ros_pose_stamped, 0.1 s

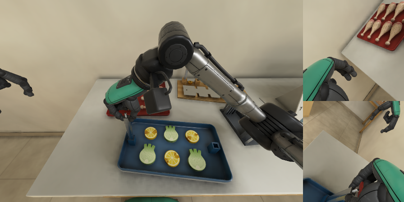R 353 73 175, 3 1 -100, 10 100 1, 2, tips 15 34 124, 16 58 125, 7 45 63, -10 43 55, -22 42 51. L 392 409 204, 1 0 -100, -94 34 -1, 64, tips 15 -7 124, 24 -86 126, 6 -86 126, -10 -40 66, -21 -39 59. Base. Head 0 34. Camera 167 0 427, 71 0 -71, 0 -100 0
right_pose: {position: {x: 0.3526, y: 0.0728, z: 0.1749}, orientation: {x: 0.048, y: 0.999, z: 0.006, w: 0.016}}
right_gripper: {position: 0.0020}
right_thumb: {thumb_x: 0.0153, thumb_y: 0.0341, thumb_z: 0.1239}
right_index: {index_x: 0.0161, index_y: 0.0576, index_z: 0.1249}
right_middle: {middle_x: 0.0068, middle_y: 0.0447, middle_z: 0.0632}
right_ring: {ring_x: -0.0098, ring_y: 0.0430, ring_z: 0.0555}
right_little: {little_x: -0.0218, little_y: 0.0422, little_z: 0.0507}
left_pose: {position: {x: 0.3922, y: 0.4086, z: 0.2041}, orientation: {x: -0.573, y: 0.820, z: -0.003, w: 0.004}}
left_gripper: {position: 0.0641}
left_thumb: {thumb_x: 0.0150, thumb_y: -0.0071, thumb_z: 0.1245}
left_index: {index_x: 0.0236, index_y: -0.0860, index_z: 0.1258}
left_middle: {middle_x: 0.0064, middle_y: -0.0864, middle_z: 0.1257}
left_ring: {ring_x: -0.0103, ring_y: -0.0400, ring_z: 0.0660}
left_little: {little_x: -0.0213, little_y: -0.0392, little_z: 0.0595}
base: {forward: 0.0000, left: 0.0000, turn_left: 0.000}
head: {pan: 0.002, tilt: 0.601}

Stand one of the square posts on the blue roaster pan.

right_pose: {position: {x: 0.3530, y: 0.0724, z: 0.1614}, orientation: {x: 0.048, y: 0.999, z: 0.006, w: 0.016}}
right_gripper: {position: 0.0000}
right_thumb: {thumb_x: 0.0175, thumb_y: 0.0481, thumb_z: 0.1193}
right_index: {index_x: 0.0184, index_y: 0.0447, index_z: 0.1199}
right_middle: {middle_x: 0.0068, middle_y: 0.0447, middle_z: 0.0630}
right_ring: {ring_x: -0.0100, ring_y: 0.0428, ring_z: 0.0556}
right_little: {little_x: -0.0214, little_y: 0.0421, little_z: 0.0507}
left_pose: {position: {x: 0.3921, y: 0.4086, z: 0.2042}, orientation: {x: -0.573, y: 0.820, z: -0.003, w: 0.004}}
left_gripper: {position: 0.0642}
left_thumb: {thumb_x: 0.0148, thumb_y: -0.0077, thumb_z: 0.1244}
left_ring: {ring_x: -0.0104, ring_y: -0.0401, ring_z: 0.0662}
left_little: {little_x: -0.0207, little_y: -0.0392, little_z: 0.0586}
base: {forward: 0.0002, left: 0.0002, turn_left: 0.000}
head: {pan: -0.001, tilt: 0.601}
